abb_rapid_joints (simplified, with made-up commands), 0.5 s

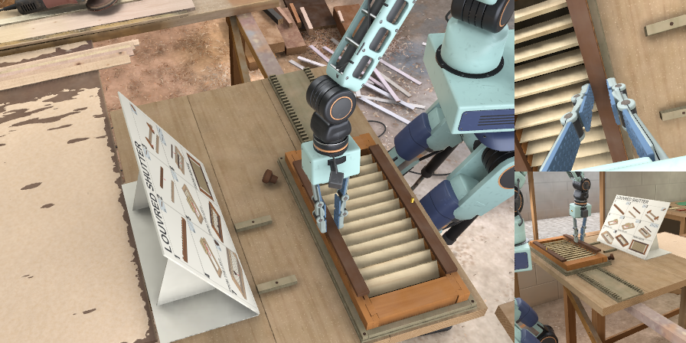R joints -47 36 -8 106 21 36 -81, 386 354 77, -4 15 -99, 97 25 0, 23. Torso joints 338. Camera 548 1135 1056, -2 -69 -73, -100 5 -2
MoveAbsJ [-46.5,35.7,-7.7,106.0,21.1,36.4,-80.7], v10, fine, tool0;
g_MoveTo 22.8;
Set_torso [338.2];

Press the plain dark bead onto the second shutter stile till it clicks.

MoveAbsJ [-46.2,36.5,-7.3,106.1,21.3,35.5,-81.0], v20, fine, tool0;
g_MoveTo 10.0;
